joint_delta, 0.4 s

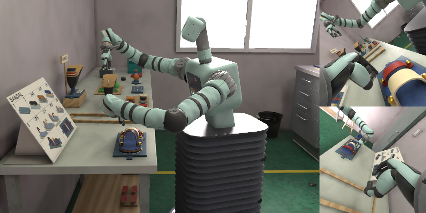R joints 77 74 -26 89 148 -112 15, 526 -276 277, -9 4 -99, 46 89 0, 12, tips 15 22 90, 15 57 92, 5 37 62. L joints 71 48 -51 87 147 -82 -35, 496 51 78, -20 -29 -94, 18 93 -32, 0, tips 17 -37 67, 14 -40 105, 5 -37 63. Torso joints 165. Base. Camera 685 1435 548, -24 -93 -27, -97 25 1

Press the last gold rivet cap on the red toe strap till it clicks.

R499500500500500500500501t500500500i500500499m500500500 L489481495469494497484500t500500500i500500500m500500500 B500500500
